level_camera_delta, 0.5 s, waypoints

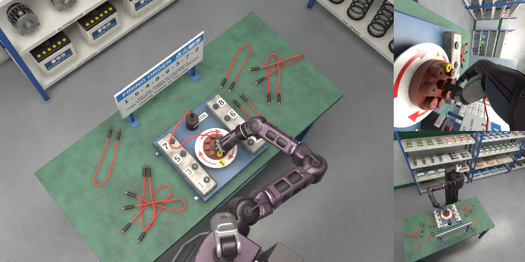R 101 1612 602, -61 70 37, -49 4 -87, 9, tips 13 24 104, 13 54 105, 5 38 53, -8 36 47, -18 35 43. Base. Camera 1744, 1 93 38, 100 -1 0

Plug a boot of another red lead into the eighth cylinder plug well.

R528460485500500500502t499498500i499503500m500499508r500497507l500498504 B500500500
